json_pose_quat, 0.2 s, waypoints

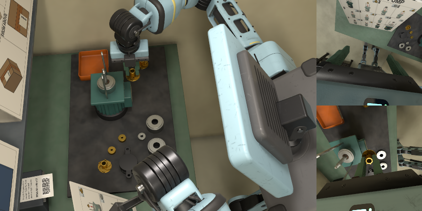R 422 -440 221, 0 -1 -100, -99 16 0, 19. L 442 121 460, 0 0 -100, 0 -100 0, 110. Base. Camera 488 421 1337, -9 -54 -84, -98 22 -4
{"right": {"position": [0.422, -0.440, 0.221], "rotation": [0.001, 0.648, -0.761, 0.003], "gripper": 0.019}, "left": {"position": [0.442, 0.121, 0.460], "rotation": [0.001, 1.000, 0.001, -0.001], "gripper": 0.110}, "base": [0.000, 0.000, 0.000]}

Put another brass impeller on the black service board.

{"right": {"position": [0.387, -0.432, 0.168], "rotation": [0.001, 0.648, -0.761, 0.000], "gripper": 0.009}}
